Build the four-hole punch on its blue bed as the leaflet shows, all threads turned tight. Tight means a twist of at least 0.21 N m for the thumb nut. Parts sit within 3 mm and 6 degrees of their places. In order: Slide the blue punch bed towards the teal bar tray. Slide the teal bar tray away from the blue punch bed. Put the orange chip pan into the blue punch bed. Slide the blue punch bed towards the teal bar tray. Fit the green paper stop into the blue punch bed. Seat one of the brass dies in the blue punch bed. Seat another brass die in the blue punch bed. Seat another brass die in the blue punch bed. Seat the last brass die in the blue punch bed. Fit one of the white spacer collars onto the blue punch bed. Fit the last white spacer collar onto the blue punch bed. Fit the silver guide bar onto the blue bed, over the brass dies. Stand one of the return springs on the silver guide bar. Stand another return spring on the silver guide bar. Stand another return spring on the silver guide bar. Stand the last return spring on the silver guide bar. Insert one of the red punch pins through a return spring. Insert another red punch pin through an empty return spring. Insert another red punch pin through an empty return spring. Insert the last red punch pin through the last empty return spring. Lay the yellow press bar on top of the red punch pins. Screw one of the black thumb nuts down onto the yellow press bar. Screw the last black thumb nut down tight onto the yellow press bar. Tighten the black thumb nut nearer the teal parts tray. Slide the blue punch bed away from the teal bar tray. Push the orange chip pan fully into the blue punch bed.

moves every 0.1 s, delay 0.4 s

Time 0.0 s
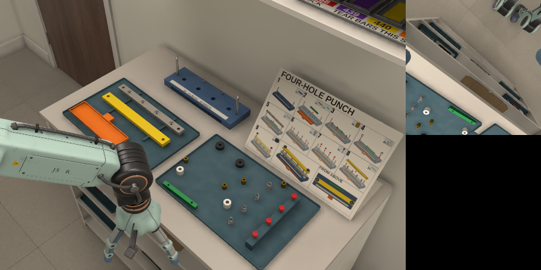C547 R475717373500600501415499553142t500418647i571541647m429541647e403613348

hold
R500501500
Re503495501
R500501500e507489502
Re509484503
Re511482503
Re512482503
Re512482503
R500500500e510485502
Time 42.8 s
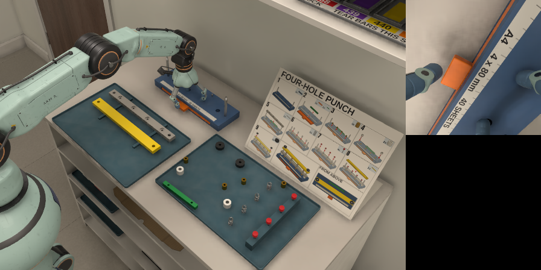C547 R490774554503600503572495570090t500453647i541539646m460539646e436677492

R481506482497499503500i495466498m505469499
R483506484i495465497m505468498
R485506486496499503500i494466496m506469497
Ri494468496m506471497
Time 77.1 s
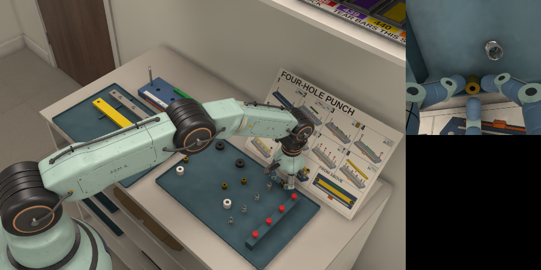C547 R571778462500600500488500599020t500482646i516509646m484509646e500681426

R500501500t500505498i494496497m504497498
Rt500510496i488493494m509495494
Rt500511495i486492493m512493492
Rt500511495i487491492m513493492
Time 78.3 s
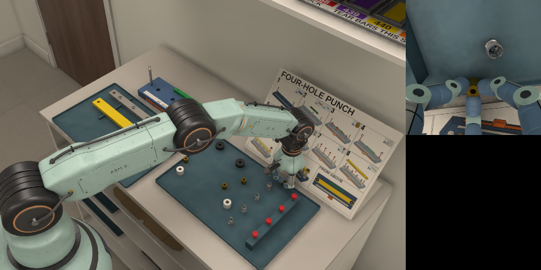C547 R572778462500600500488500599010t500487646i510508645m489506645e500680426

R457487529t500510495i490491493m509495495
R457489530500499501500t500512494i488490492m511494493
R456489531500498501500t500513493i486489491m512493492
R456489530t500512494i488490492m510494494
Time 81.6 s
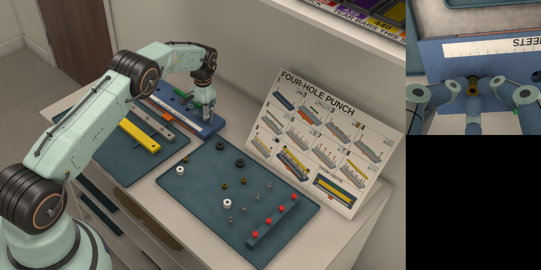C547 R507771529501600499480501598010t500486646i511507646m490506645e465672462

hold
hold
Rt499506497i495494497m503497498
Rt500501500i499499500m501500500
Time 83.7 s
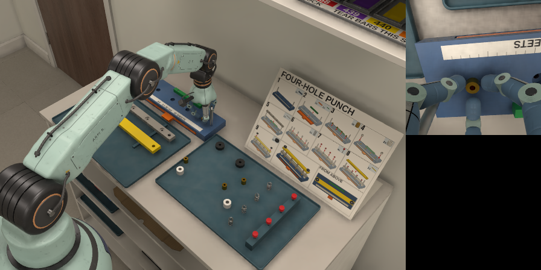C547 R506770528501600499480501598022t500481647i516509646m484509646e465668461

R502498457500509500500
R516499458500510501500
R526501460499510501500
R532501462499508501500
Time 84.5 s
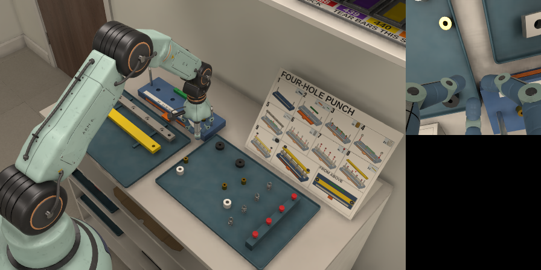C547 R504765500501600500500500600022t500481647i516509646m484509646e465644448

R534502463499508500500
R533503465499508500500
R533506468500507500500
R529509473500505499500
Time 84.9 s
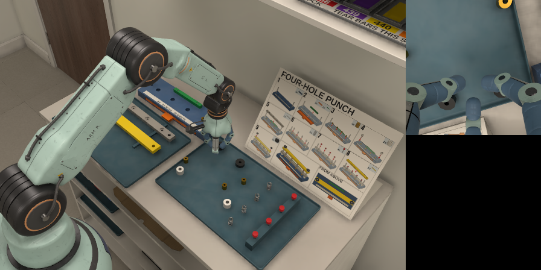C547 R519765484500600500512500599022t500481647i516509646m484509646e474643440

R519513483500503499500
R508514493
R502510498
hold
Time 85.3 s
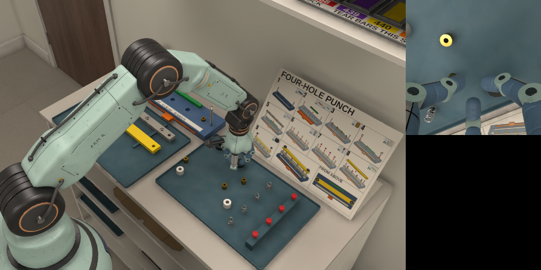C547 R534767469499600500524500597022t500481647i516509646m484509646e483645432

hold
R499508500
R499515499
R499515499
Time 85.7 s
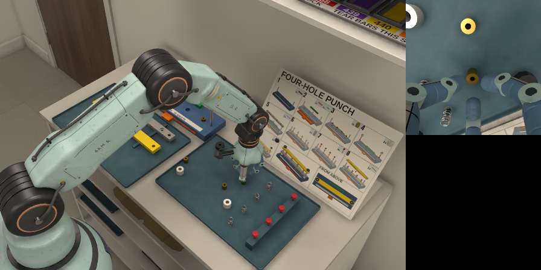C547 R540772464500600500527500596022t500481647i516509646m484509646e487649430

R499512499
R499507500
hold
hold
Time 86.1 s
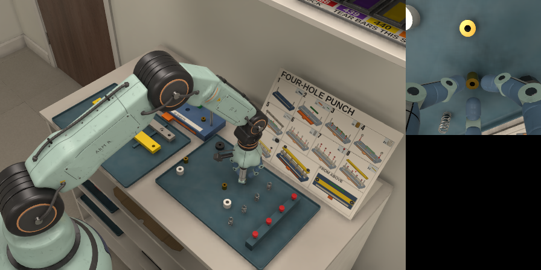C547 R539775464500600500526500596022t500481647i516509646m484509646e487652431

R500500500t500505500i496498500m504498500
hold
Rt500505500i496498500m504498500
Rt500505500i496498500m504498500
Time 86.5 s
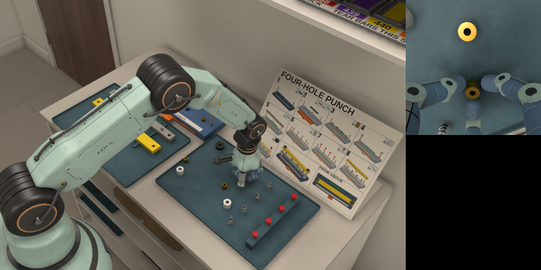C547 R539779464500600500526500596022t500481647i516509646m484509646e488653431

Rt500500499i496498500m502499500
Rt500503498i496498498m504497498
Rt500508496i490494494m510494494
Rt500512494i487492491m514492491
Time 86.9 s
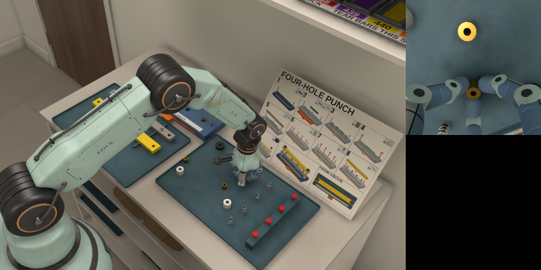C547 R539779464500600500526500596013t500486647i513507647m487508647e488653431

hold
hold
R500491500i488493493
R498482502500501500500m513492492
R490481511500506500500
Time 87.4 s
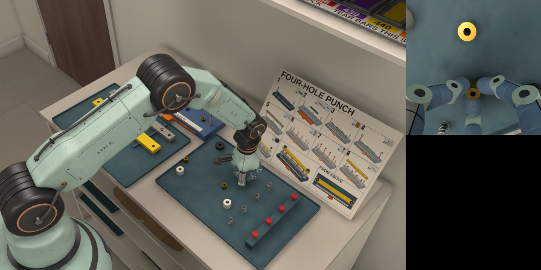C547 R539779464500600500526500596010t500487646i511506646m488507646e488653431

R482483520500511500500i487492492m514491492
R476485526500513500500t500511494
R474486528500513501500t500512494m514491491
R476491526500510501500i486492491m515491490
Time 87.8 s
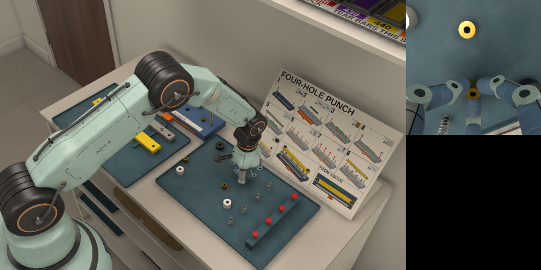C547 R539775464500600501527499596010t500487646i511506646m488507646e487651431

R482496520500506500500
R490499511
hold
hold
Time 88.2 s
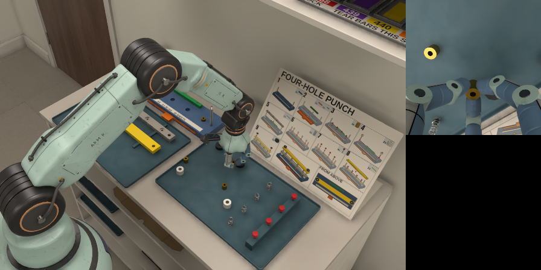C547 R528767476500600500546500589010t500487646i511506646m488507646e478645436

hold
B500502500
B500506500
B500511500
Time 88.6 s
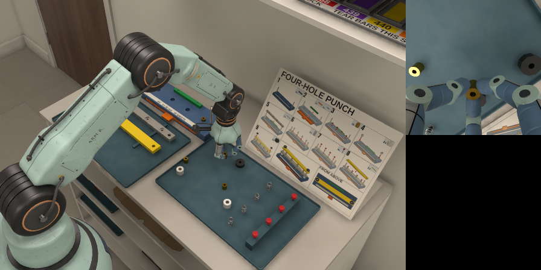C547 R524767480500600500549500587010t500487646i511506646m488507646e477644438

B500517500
B500523500
B501527500
B501530500
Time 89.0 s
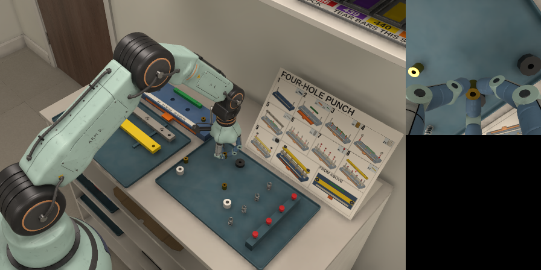C547 R523767481500600500549500587010t500487646i511506646m488507646e475644439

B500532500
B500534500
B501535500
B501534500
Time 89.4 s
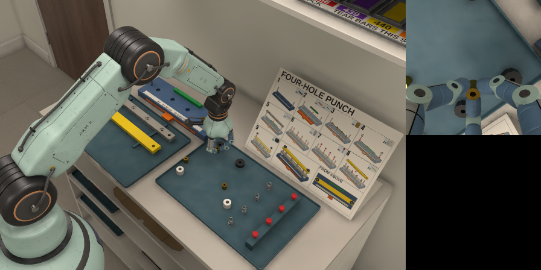C547 R517767487500600500549500587010t500487646i511506646m488507646e470644445

Rm514490491 B500532501
B500530501
B500527500
B501523500
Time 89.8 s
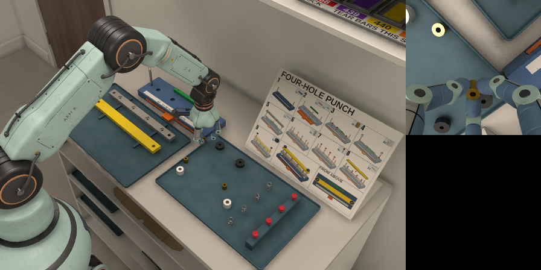C547 R505767500500600500549500587010t500487646i511506646m488507646e456644459

B501517500
B500511500
B500505500
hold
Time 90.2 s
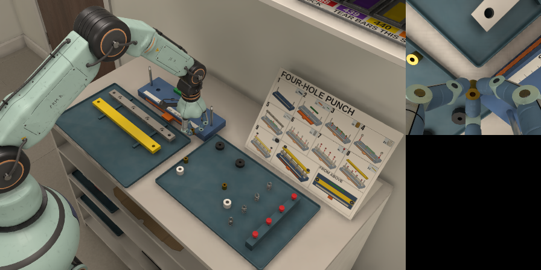C547 R496767508500600500549500587010t500487646i511506645m488506646e449644466

hold
hold
Ri487491492
hold
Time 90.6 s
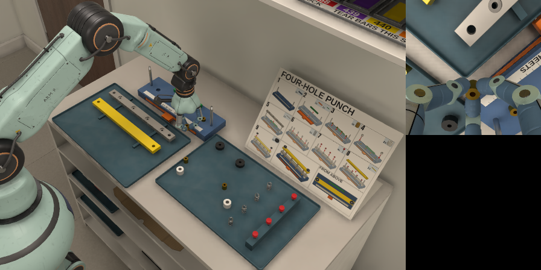C547 R493767512500600500549500587010t500487646i511506645m488506646e446644470

hold
R500500501
R500497509
R499495518500501500500
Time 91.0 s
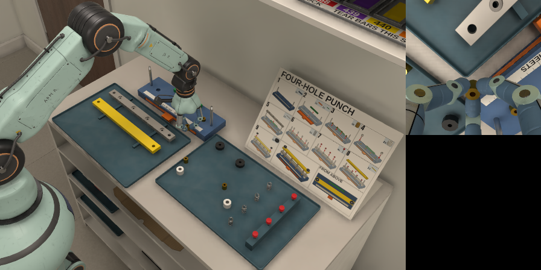C547 R493767512500600500549500587010t500487646i511506646m488506646e446644469

R499493529500505500500
R500493537500508500500
R499494542500510500500
R499495542500511500500
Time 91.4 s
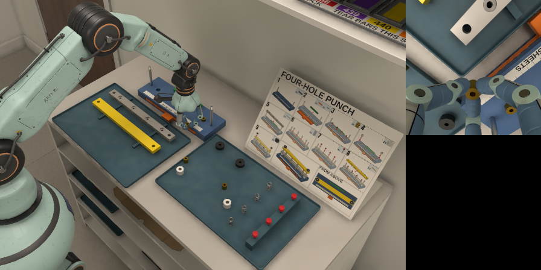C547 R493766516500600500549500587010t500487646i511506646m488506646e445645471

R499497538500511499500
R499501529501510499500
R500507517501506500500
R500512507
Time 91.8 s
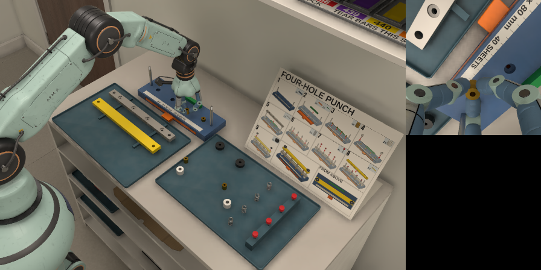C547 R492763533500600500561500579010t500487646i511506646m488506646e443654479

R500509501
hold
hold
hold
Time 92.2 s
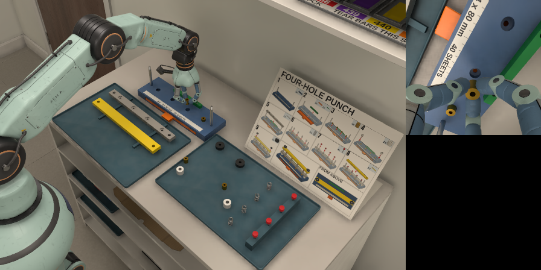C547 R492766542500600500569500573010t500487646i511506646m488506646e443662483

hold
R501511501499500500500
R502520502498500501500
R501515502
hold
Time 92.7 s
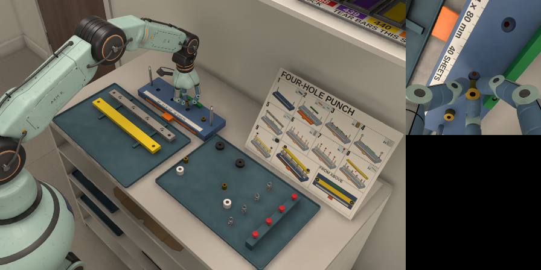C547 R492766542500600500568500573010t500487646i511506646m488506646e443662483

hold
hold
hold
R501502500
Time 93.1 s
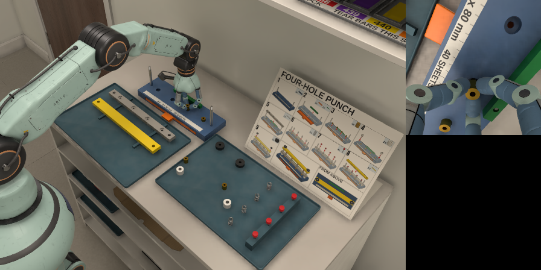C547 R492772542499600498568502573010t500487646i511506646m488506646e444668485

R501505500
R500504500
hold
hold
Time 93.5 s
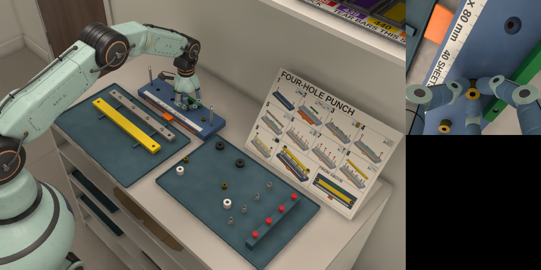C547 R492772542499600498568502573010t500487646i511506646m488506646e444668485

Ri488493493m513491492
Rt500505498i495497497m506496497
Rt500499500i501500500m499500500
Rt500497500i502501500m498501500
R500501500t500496500i503501500m497502500
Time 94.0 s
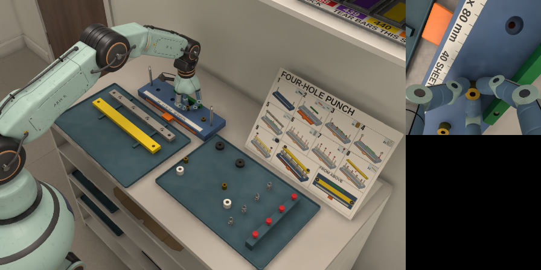C547 R492773542499600498568502573010t500487646i511506646m488506646e444668485

Ri502501500
Ri502501500m498501500
Rt500499500
hold
